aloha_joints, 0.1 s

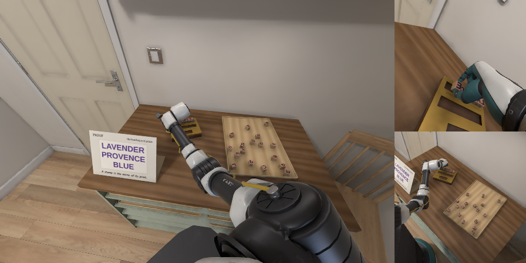R joints 39 13 66 -8 -56 23, 668 -402 911, 21 -10 -97, 88 -41 24, 9, tips 16 30 124, 16 63 125, 7 45 62, -10 42 56, -22 41 51. Torso joints 364. Base. Head -40 42. Camera 69 -58 1470, 55 -47 -69, -64 -77 2
[0.679, 0.229, 1.146, -0.138, -0.974, 0.407, 0.10, 0.016, 0.030, 0.124, 0.016, 0.063, 0.125, 0.007, 0.045, 0.062, -0.010, 0.042, 0.056, -0.022, 0.041, 0.051, 0.364, 0.000, 0.000, 0.000, -0.698, 0.740]

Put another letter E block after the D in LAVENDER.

[0.673, 0.227, 1.144, -0.146, -0.971, 0.407, 0.00, 0.018, 0.046, 0.120, 0.018, 0.047, 0.120, 0.007, 0.045, 0.062, -0.011, 0.042, 0.056, -0.021, 0.041, 0.051, 0.364, 0.000, 0.000, 0.000, -0.695, 0.739]
